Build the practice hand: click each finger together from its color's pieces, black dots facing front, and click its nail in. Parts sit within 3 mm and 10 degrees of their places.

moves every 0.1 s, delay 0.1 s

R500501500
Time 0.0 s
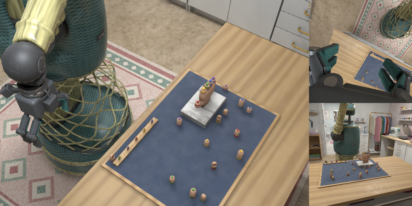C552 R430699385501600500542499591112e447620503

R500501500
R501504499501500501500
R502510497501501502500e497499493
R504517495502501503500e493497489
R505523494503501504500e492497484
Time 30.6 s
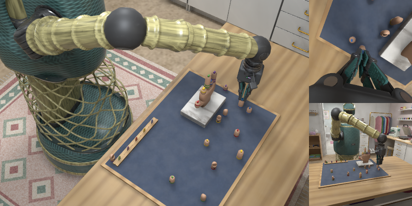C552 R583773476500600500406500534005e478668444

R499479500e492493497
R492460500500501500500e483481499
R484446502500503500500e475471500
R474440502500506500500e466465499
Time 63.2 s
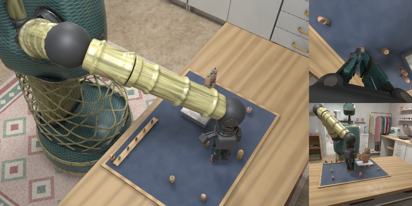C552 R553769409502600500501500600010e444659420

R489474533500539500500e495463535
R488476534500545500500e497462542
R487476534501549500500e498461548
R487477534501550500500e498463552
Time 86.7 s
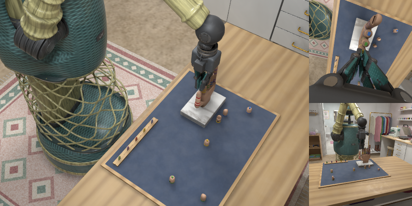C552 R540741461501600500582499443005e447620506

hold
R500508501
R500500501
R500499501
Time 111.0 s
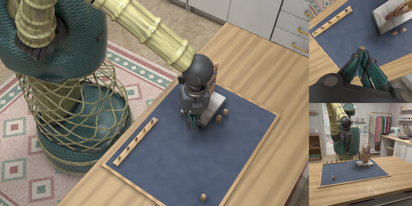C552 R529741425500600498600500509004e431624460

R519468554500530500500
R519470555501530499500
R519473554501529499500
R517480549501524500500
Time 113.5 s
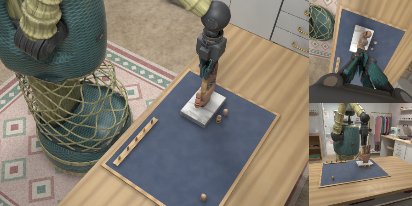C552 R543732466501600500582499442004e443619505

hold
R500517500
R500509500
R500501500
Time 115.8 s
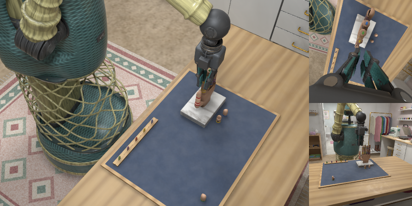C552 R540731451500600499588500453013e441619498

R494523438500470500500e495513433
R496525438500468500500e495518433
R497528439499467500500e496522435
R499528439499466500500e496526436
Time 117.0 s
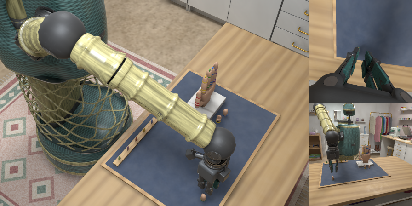C552 R541766376501600500567500574019e442655423

R505515489499497500500
R503511497e501508494
R501507500e499504496
R500505501500500499500e499501499
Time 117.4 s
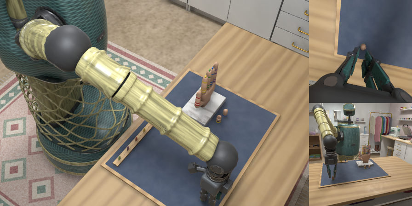C552 R543772371500600499564500577019e444662418

hold
hold
hold
hold
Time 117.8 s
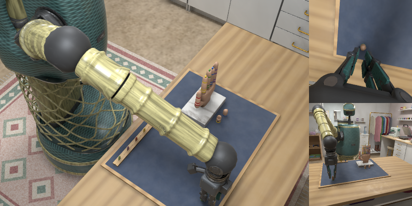C552 R543773371501600499564500577019e444662418

R498508502500498500500e502498498
R497515503500497500500e502500496
R497515502500497500500e501502496
R499511501e501504498
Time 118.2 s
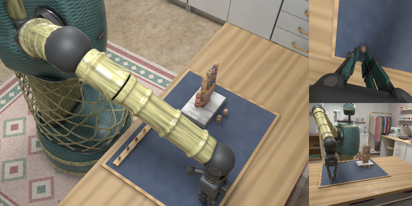C552 R542777372501600500562500578019e445662417

R500505501e501502499
hold
hold
R500501500500500500481
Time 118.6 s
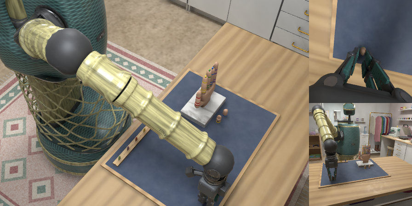C552 R542778372501600500561500579019e445663417

hold
hold
hold
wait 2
R500491502
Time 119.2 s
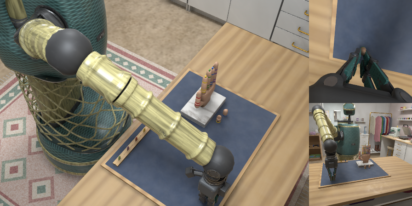C552 R542779372501600500561499579010e445663417

R500481506
R501470521500498500500
R503463537500495500500
R504461549499489501500e488471520
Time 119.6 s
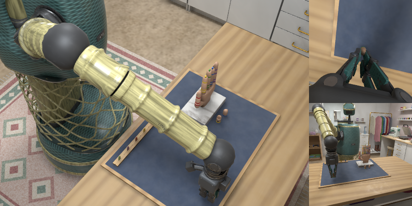C552 R542771376502600500560499580010e443658419

R504462555500482501500
R503465557501475501500
R504466558501470501500
R505467560500467501500
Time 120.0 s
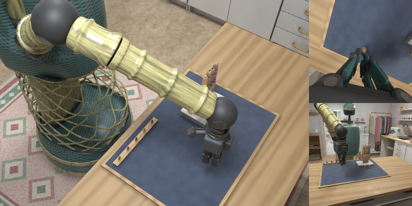C552 R544754398502600499538500593010e437646428

R505468561501466500500e488488507
R504469561501465501500e489491504
R504470560501465501500e493493505
R506470561501466500500e497493507
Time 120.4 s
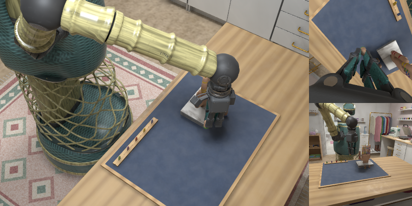C552 R545740424501600500488501599010e432640432

R505471562501466500500e500494508
R505472561501467501500e503495508
R505475559501469501500e506497509
R505479553501474501500e507497509
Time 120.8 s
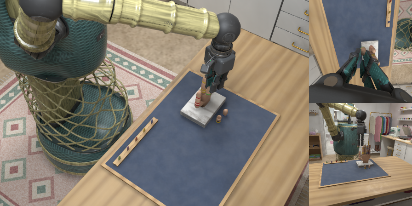C552 R547726451501600500442500581010e432637436

R503484545501480500500e507497509
R502492533501487500500e506498507
R502500522501493500500e506499505
R502506510e505501502
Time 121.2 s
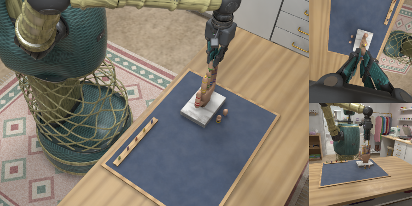C552 R548719470501600501419500559010e434635440

R501510503e503502499
R500511500e502502498
R500509500e502501498
R500507501e501501499
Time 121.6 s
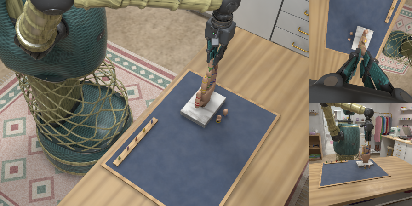C552 R549722473501600502418500557010e436636441

Re500501500
R499502500
hold
R500501500
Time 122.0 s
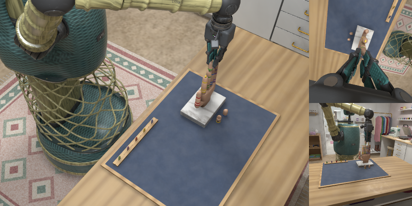C552 R549723473501600502418500558010e436636440

hold
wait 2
R500502500501500502500
R500503500503500503500
R500505500
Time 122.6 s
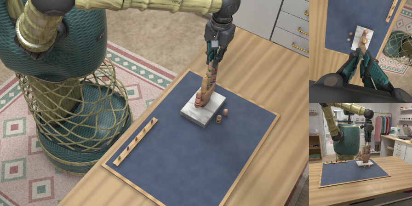C552 R549724473500600502418498557010e437637440

R500506500
R500508501
R500512501
R500514500
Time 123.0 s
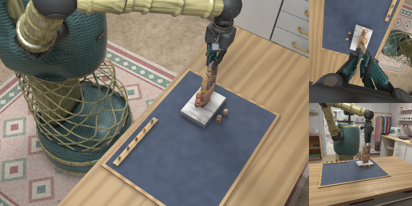C552 R549726473498600504418496557010e438638439

R500519500
R500520500
hold
hold
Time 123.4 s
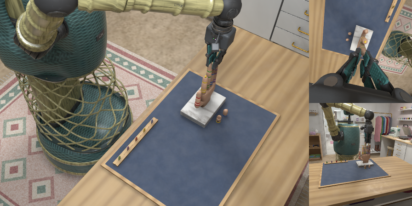C552 R549726473498600502418497557010e439637440

R500509500
R500501500
R500499500
hold
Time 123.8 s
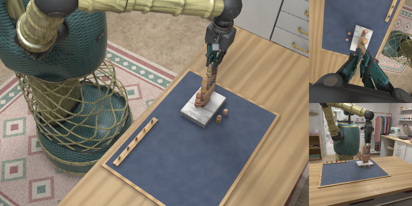C552 R549726473498600503418496557010e438638440

R500499501
hold
R500501501
hold
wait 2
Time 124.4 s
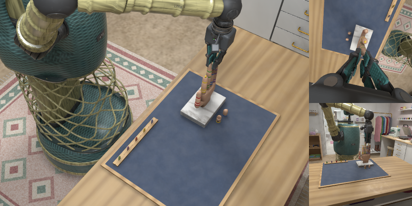C552 R549726473498600504418496557010e438637440

R500501500500500500510
R500501500500500500509
hold
hold
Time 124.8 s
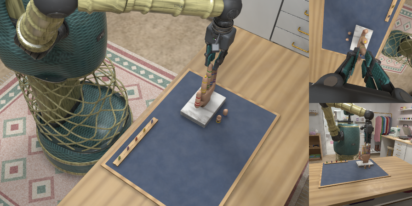C552 R549726473498600504418496557019e438637440

R500501500
R501494501499500499500
R502485501497500497500
R511483502498502497500
R523487503499505499500
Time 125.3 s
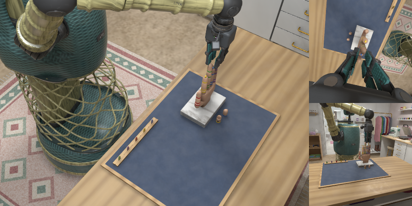C552 R549723473500600502418499557019e437636441

R536507496500511500500
R541527488500518500500e537514512
R534544481500527500500e535516510
R524554478500534499500e529513510
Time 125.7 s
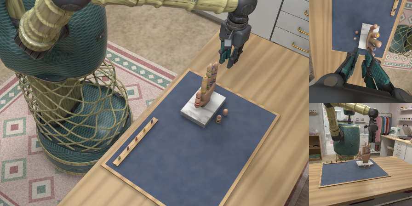C552 R563725471500600501429499570019e448638447

R515559480500537499500e525511510
R509561484499537499500e524510511
R504560488499532499500e522511510
R502554492500525499500
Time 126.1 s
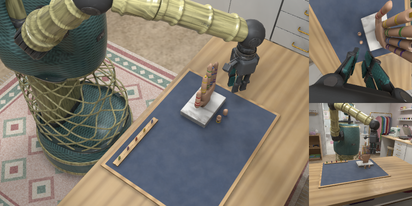C552 R571749463500600501474499597019e460644451

R500543496500516499500
R500533499500509499500
R500522500
R499514500499501500500
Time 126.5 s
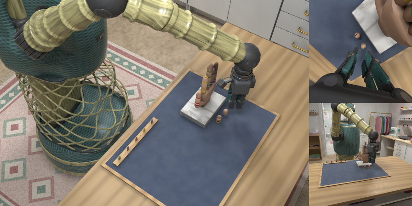C552 R571768461501600501501499600019e468649454

R499508500
R500505501500500500500
R500503500
hold
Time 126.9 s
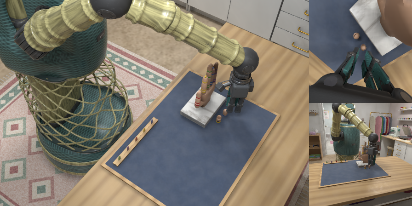C552 R571772461501600500502500600019e469650455

hold
hold
R498509500500499500500
R496516500
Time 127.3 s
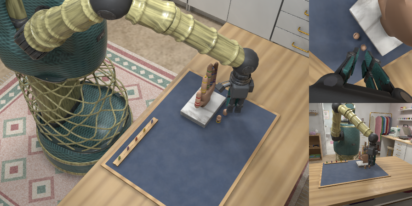C552 R571773461501600500501500600019e469650454

R497515500500499500500
R499510500
hold
R500502500
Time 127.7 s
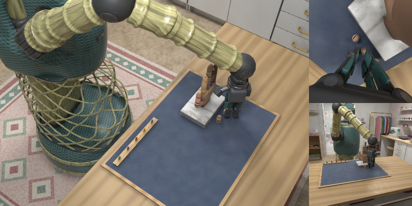C552 R570778460501600500500500600019e471652454

R500501500500500500481
hold
hold
hold
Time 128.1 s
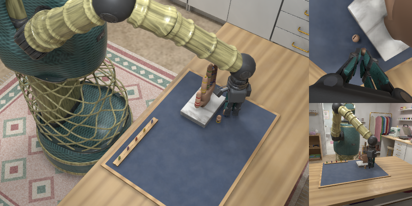C552 R570778460501600500500500600010e471652454

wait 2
R500492501
R500482501e492492499
R500465502e486487499
R499453504500498500500
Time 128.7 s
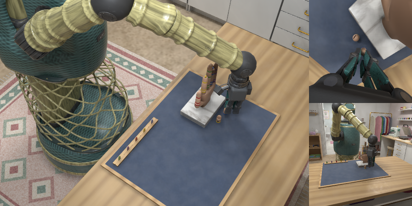C552 R570774461501600500500500600010e469650454

R499444509500491500500
R498441515500484501500
R494443520500475501500
R491444524500466501500e476489490
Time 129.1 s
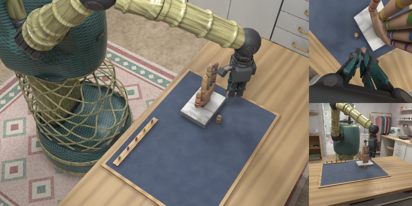C552 R570751464502600500487500599010e460642455

R484448525500461501500
R478454523500461501500
R473465519500466501500
R472475513501474501500
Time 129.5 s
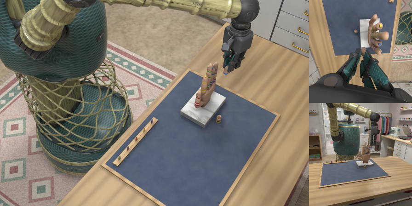C552 R563728474501600500438500578010e449637450

R477488506501484501500
R483500502500492501500
R491509502500496501500
R497511501e500504494
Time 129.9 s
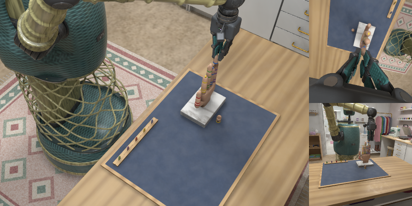C552 R553721478501600501419500558010e440635446

R500512500
R500510500
R500506501
R500503500
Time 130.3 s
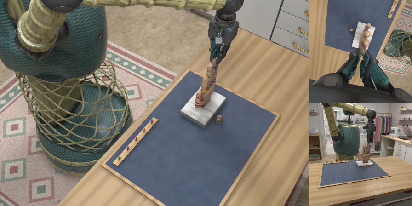C552 R552725478500600501418499557010e441636444

hold
R500502500
hold
hold
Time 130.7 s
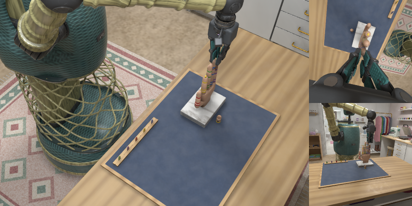C552 R552726478500600501418499557010e441636444

hold
R500504500
R500508500
R500511500
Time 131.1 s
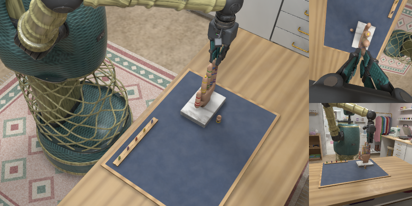C552 R552727478500600501418500557010e441636444

R500512500
R499514500
R499518500
R500519500501500500500
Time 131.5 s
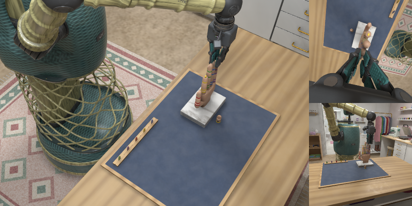C552 R552728478501600500418501557010e442637444

hold
hold
R501509500
R501501500
R500499500
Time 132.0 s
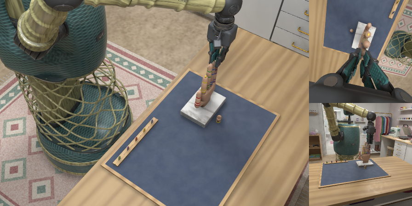C552 R552728478500600500418500557010e442636445

hold
R500499501
hold
R500501501
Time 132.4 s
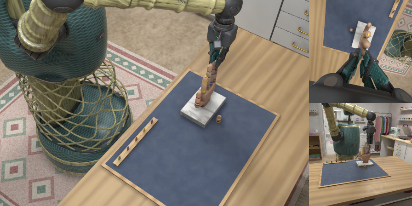C552 R552728478500600501418500557010e441637444

hold
hold
hold
R500501500500500500500
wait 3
R500501501500500500510
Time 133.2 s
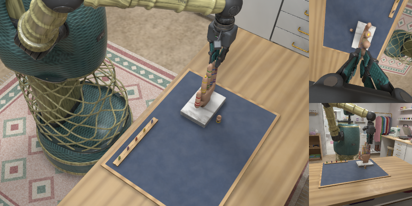C552 R552728478500600501418500558010e441636444

R500501501500500500509
hold
hold
hold
R501496500
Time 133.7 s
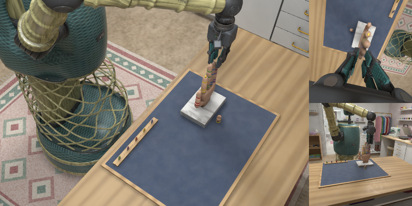C552 R552728478500600501418500558019e441636444

R503487500500501500500
R511483500500506500500
R523487498500513499500
R532506493500523500500
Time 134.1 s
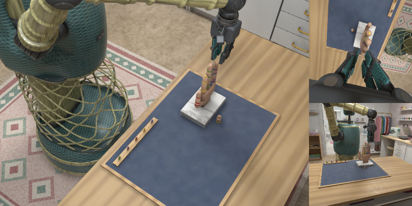C552 R555723477501600501422500563019e442635446

R536528485500532500500
R530544478500538499500e531512514
R519552472500542499500e525511510
R505555468499544499500e518507509
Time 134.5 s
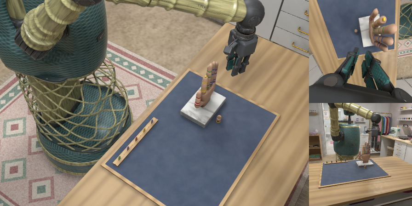C552 R569735470501600501462499592019e454639454

R496556468499543499500
R490553471500538499500
R487547474500530499500
R489538481499520499500
